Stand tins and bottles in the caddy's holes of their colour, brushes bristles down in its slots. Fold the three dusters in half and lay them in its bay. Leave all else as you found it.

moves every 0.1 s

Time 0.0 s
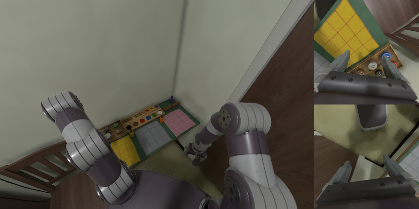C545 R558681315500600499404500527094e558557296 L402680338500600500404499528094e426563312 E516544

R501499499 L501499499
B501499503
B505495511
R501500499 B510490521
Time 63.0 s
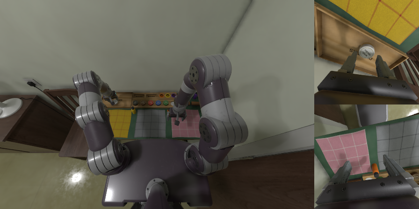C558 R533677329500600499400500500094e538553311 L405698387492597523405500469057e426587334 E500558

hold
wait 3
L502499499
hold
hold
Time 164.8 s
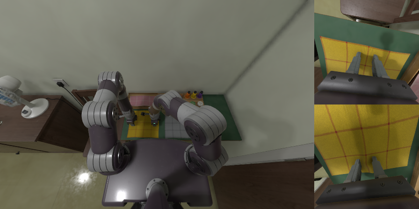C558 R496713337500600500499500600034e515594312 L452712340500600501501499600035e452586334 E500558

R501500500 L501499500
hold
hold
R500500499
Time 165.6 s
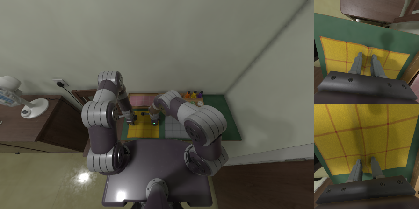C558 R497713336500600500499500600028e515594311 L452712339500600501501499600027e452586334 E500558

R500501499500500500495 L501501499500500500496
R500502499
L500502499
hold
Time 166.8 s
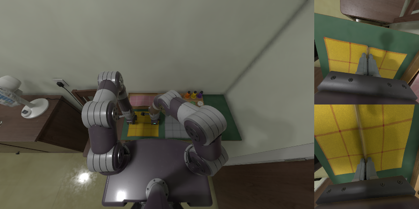C558 R496713337500600500499500600003e515594312 L452712340500600501501499600003e452586334 E500558

hold
R501502499500500500497
hold
L500502499500500500497
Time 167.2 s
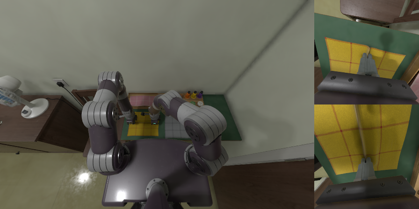C558 R496713337500600500499500600002e515594312 L452712340500600501501499600002e452586334 E500558

R501502499500500500504
hold
L500502499500500500504
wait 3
R501500499 L501500499
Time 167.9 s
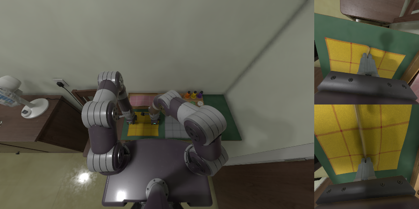C558 R496713337500600500499500600002e515594312 L452712340500600501501499600002e452586334 E500558

R501498499 L501498499
R501492499 L500492499
R501485499 L500485499
R501479498 L501479499
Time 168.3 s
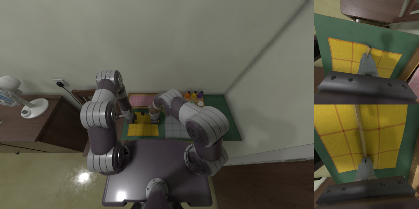C558 R496710336500600500499500600002e516591310 L452709339500600501501499600002e452582332 E500558

R501475498 L501475499
R501473499 L500473500
R500472500 L500473500
R501475499 L501475500
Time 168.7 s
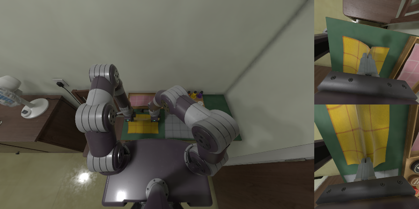C558 R496698336500600500499500600002e518581307 L452697339500600501501499600002e452572328 E500558

R501478499 L501477499
R501478500 L501478499
R501477499 L501478499
R501475499 L500476499
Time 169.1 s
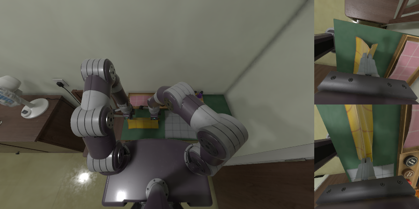C558 R497688336500600500499500600002e520574304 L452688339500600501501499600002e452563322 E500558

R500474499 L500474500
R500475499 L500474500
R501479499 L500479499
R501482499 L500483500
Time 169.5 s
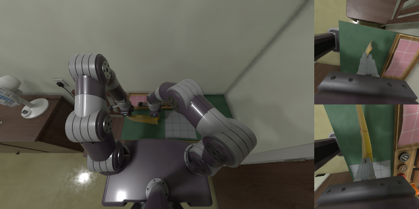C558 R496678337500600500499500600002e523567301 L452677339500600501501499600002e452554316 E500558

R501489499 L500489500
R501495499 L501494499
R500497500
L500499499
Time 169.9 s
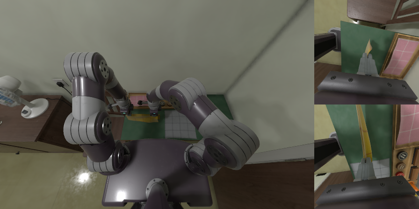C558 R496675336500600500499500600002e524565300 L452674339500600501501499600002e453552313 E500558

hold
hold
hold
R501500499
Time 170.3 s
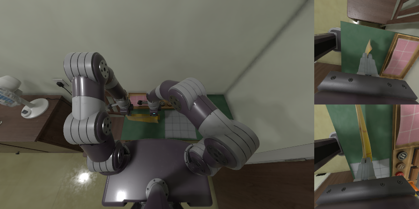C558 R496675337500600500499500600002e524565300 L452674339500600501501499600002e453552313 E500558

hold
R501500499
R501500499 L500500499
hold
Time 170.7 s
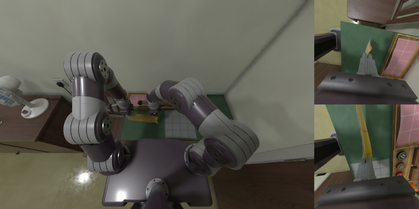C558 R496675337500600500499500600002e524565300 L452674339500600501501499600002e453552313 E500558

hold
hold
hold
hold
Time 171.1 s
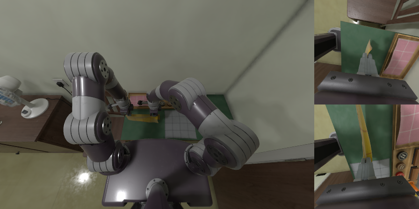C558 R496675337500600500499500600002e524565300 L452674339500600501501499600002e453552313 E500558

hold
hold
hold
R500499501 L500499501
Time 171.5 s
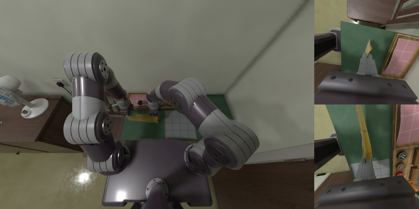C558 R496675337500600500499500600002e524565300 L452674339500600501501499600002e453552313 E500558

R499499503 L499499503
R498499509 L497499508
R496499514 L496499514
R494499520 L494499521
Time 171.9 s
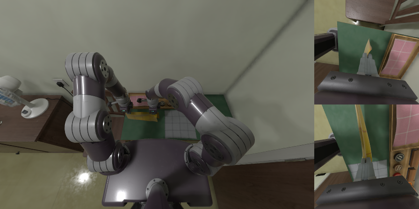C558 R495675341500600500499500600002e522567302 L450674344500600501501499600002e452553315 E500558

R493499526 L493498526
R493499531 L493498530
R494499533 L494499533
R495499534 L495499534
